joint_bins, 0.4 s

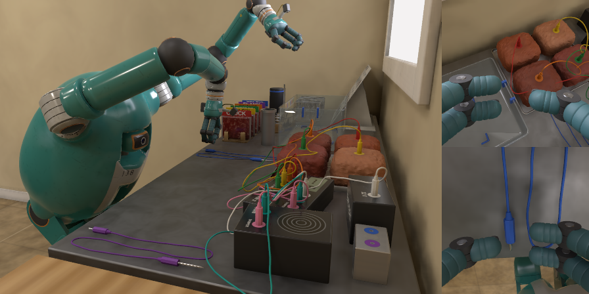R joints 147 19 -90 89 -58 78 3, 351 150 38, -7 -4 -100, 3 -100 4, 23, tips 0 -21 130, 12 19 131, -12 19 131. L joints 139 91 -65 88 -74 79 -83, 596 294 349, 66 -35 -66, -48 -88 0, 22, tips 0 20 130, 12 -20 131, -12 -19 130. Torso joints 346. Base. Camera 803 -980 346, -34 91 -26, 94 34 -1

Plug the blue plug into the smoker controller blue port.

128 122 126 124 127 128 131 45 128 128 128 128 128 128 128 128 128 128 128 128 128 128 128 128 45 128 128 128 128 128 128 128 128 128 128 128 128 128
